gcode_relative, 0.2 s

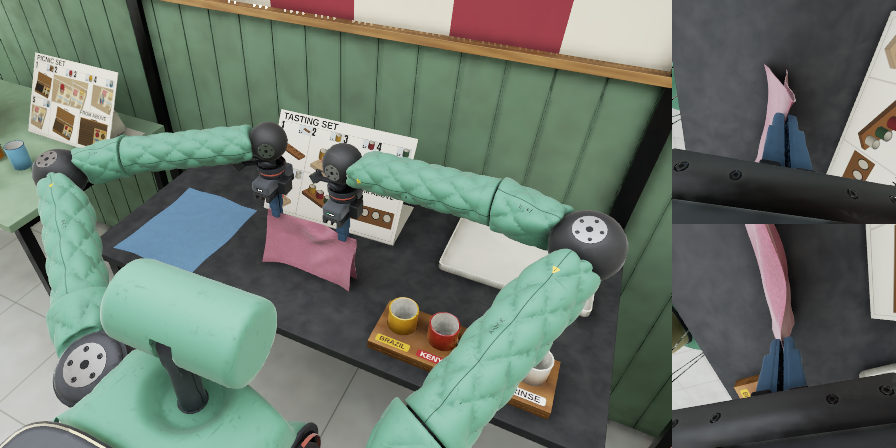R 634 46 161, 3 0 -100, 100 -5 3, 2. L 641 238 161, 3 0 -100, 100 -4 3, 2. Base. Camera -196 -357 971, 68 35 -64, 45 -89 -1

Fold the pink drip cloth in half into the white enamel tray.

T1 G91 G1 X14.0 Y-36.3 Z24.0 A0.1 B-1.3 C0.1 S5.4
T2 G91 G1 X12.5 Y-36.6 Z23.5 A0.0 B-1.2 C-0.1 S2.5
